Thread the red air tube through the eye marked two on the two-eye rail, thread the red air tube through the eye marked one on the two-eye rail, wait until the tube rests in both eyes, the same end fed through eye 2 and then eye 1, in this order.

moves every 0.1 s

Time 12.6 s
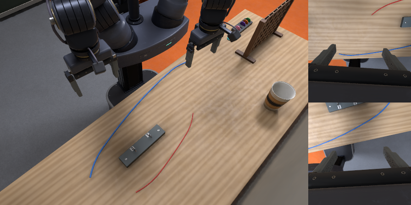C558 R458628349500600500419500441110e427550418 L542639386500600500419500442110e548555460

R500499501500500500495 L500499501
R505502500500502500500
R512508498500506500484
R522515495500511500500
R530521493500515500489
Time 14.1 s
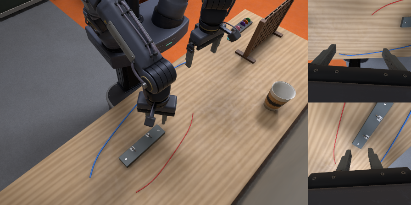C558 R504662334499600501402499518032e458563387 L542639386500600500419500442110e548555460

R538528490499519499500
R537531490499519499500
R535534491499519500500
R531536491499518500500
R525531494499515500500
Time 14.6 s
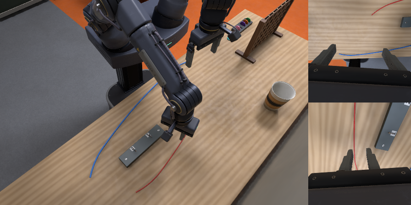C558 R521679329499600500413500549031e476576379 L542639386500600500419500442110e548555460

R518524496500511499500
R510513498500507499500
hold
hold
hold
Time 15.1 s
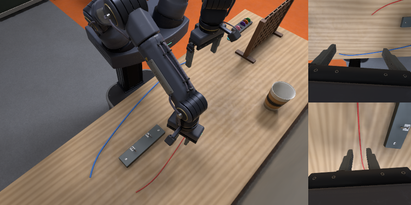C558 R525684328500600500418500557031e481582376 L542639386500600500419500442110e548555460

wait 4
R500498502
hold
hold
hold
R499508501500500500496
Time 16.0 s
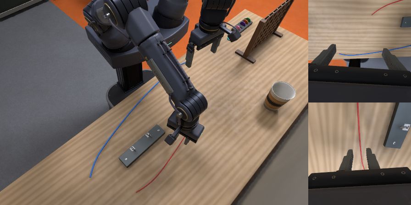C558 R525684328500600500418500557031e481581377 L542639386500600500419500442110e548555460

R499516501500500500492
R498523501
R499523500499501500500
R499521501
R499515501
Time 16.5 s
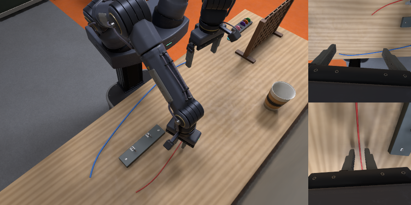C558 R525695328500600500418500557023e484587374 L542639386500600500419500442110e548555460

R499511501
R499509501
hold
hold
R500500501500500501477
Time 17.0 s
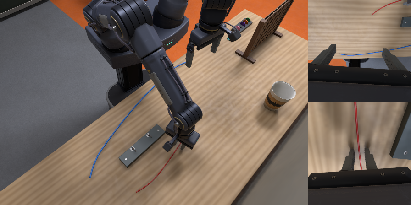C558 R525698328500600500418500557023e484589373 L542639386500600500419500442110e548555460

hold
R500500501500500500500
hold
hold
hold
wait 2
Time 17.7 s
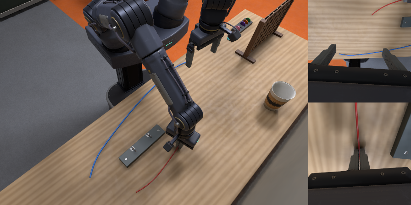C558 R525698328500600500418500557002e485589373 L542639386500600500419500442110e548555460

R492492496500499499500
R482484489499499497500
R470482479498499495500
R462487473498499493500
R456493467498499492500
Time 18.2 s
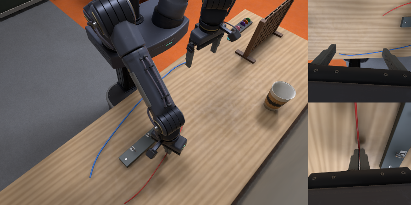C558 R512692319508600498417508556002e474585371 L542639386500600500419500442110e548555460

R455497467498499493500 L500500501
R453498466498499493500
R453498467497499493500
R454498467497499492500
R454498467497498492500
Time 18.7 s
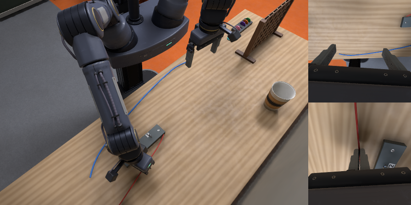C558 R490692303519598494418519554002e454588365 L542639386500600500419500442110e548555460

R454498467498498493500e461521489
R455498468498499493500
R453498467498499493500
R455498468497499493500
R456499469497499493500
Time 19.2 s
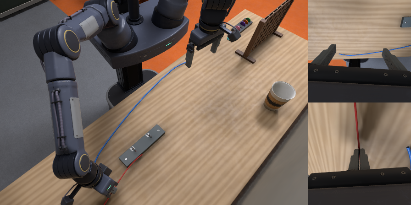C558 R464691284533594491420533550002e436600360 L542639386500600500419500442110e548555461

R461499475498499493500
R472500491498499495500
R485500508
R495500518
R499500519500500500500
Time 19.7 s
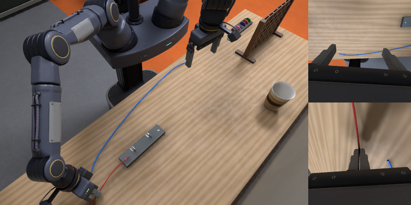C558 R454692284538592489422538549002e427604361 L542639386500600500419500442110e548555461

R501500513
R501500506
R500499502
hold
hold
R505499506
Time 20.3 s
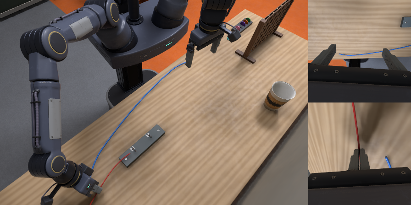C558 R454692286538592490422538549002e426602362 L542639386500600500419500442110e548556460

R509499510500501500500
R512499512
R512498512
R515498513
R518499516
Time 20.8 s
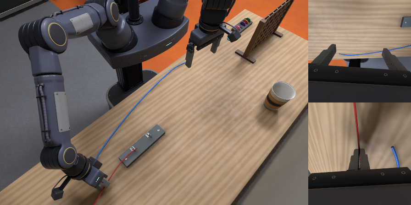C558 R461692292538592489422538550002e427596363 L542639386500600500419500442110e548556460

R520499518
R520499520
R517498519
R514498517
R509498511
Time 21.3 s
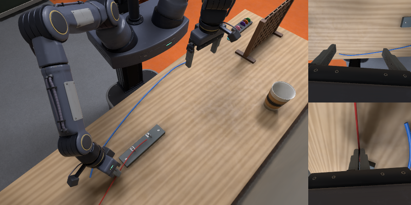C558 R469692300538592489422538550002e430590366 L542639386500600500419500442110e548556460

hold
hold
hold
R503498506500500499500
R506498510500501499500
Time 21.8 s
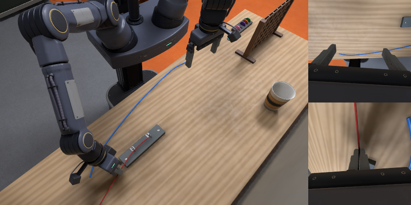C558 R470692301539592489422539550002e430589366 L542639386500600500419500442110e548556460

R507498514500503500500
R507498515500505500500
R509498519500507500500
R510498522500509500500
R511499524500510500500
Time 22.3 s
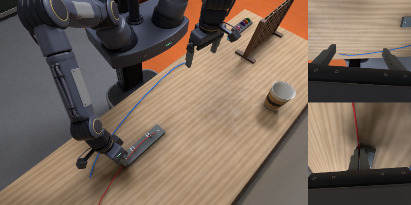C558 R475692310538591485429539559002e431583370 L542639386500600500419500442110e548556460

R512498523500509500500
R511498519500508500500
R510498515500506500500
R507499510500504500500
hold
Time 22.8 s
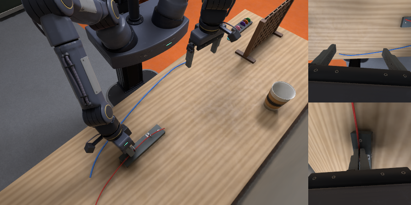C558 R480692318536591481436539566002e435577373 L542639386500600500419500442110e548556460

hold
hold
R500499501500500500518
hold
hold
hold
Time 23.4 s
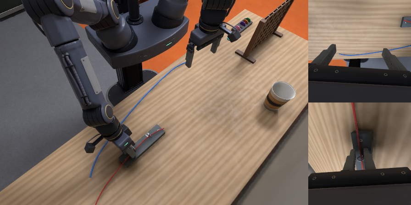C558 R480692317536591481436539566018e435577373 L542639386500600500419500442110e548556460

hold
hold
R497495503
R493486504
R488474503500500500511 L500499502
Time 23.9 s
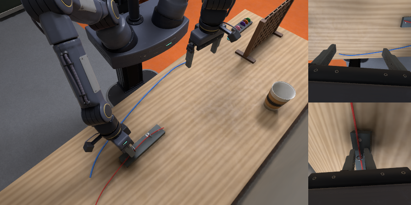C558 R478690318536591481436539566020e435576375 L542639386500600500419500442110e548556460

R482465501
R477461499500500500524
R476462498
R478467498500500500514
R485477499
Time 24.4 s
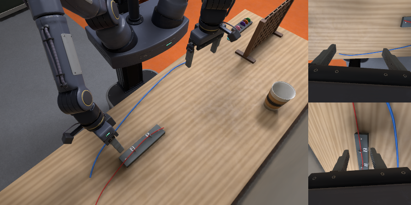C558 R468672318536591481436539566050e429567385 L542639386500600500419500442110e548556460

R491486500
hold
hold
hold
hold
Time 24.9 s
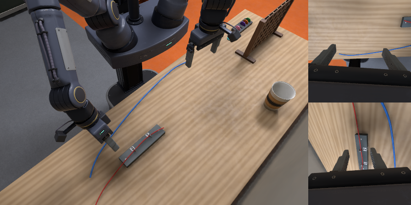C558 R465669317536591481436539566050e429565387 L542639386500600500419500442110e548556460

hold
hold
hold
hold
hold
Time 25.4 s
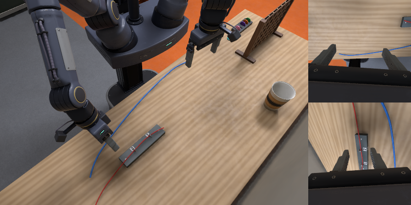C558 R465669317536591481436539566050e429565387 L542639386500600500419500442110e548556460

hold
hold
hold
hold
hold
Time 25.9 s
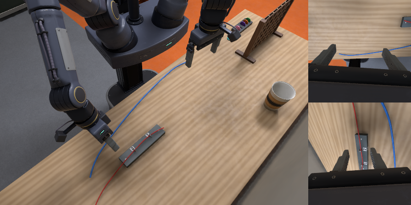C558 R465669317536591481436539566050e429565387 L542639386500600500419500442110e548556460

hold
hold
hold
hold
hold
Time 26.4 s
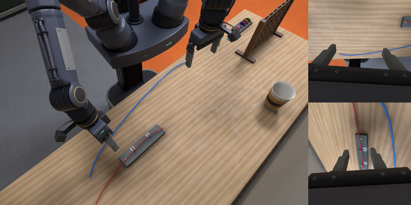C558 R465669317536591481436539566050e429565387 L542639386500600500419500442110e548556460

hold
hold
hold
hold
hold
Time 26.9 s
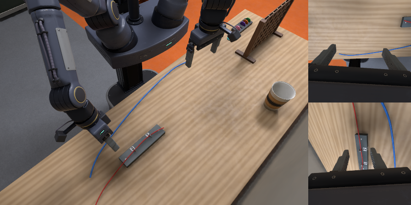C558 R465669317536591481436539566050e429565387 L542639386500600500419500442110e548556460

hold
hold
hold
hold
hold
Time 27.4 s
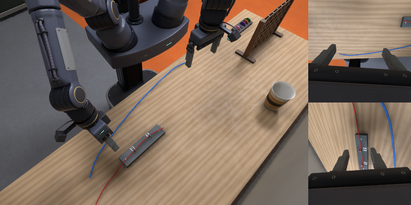C558 R465669317536591481436539566050e429565387 L542639386500600500419500442110e548556460

done
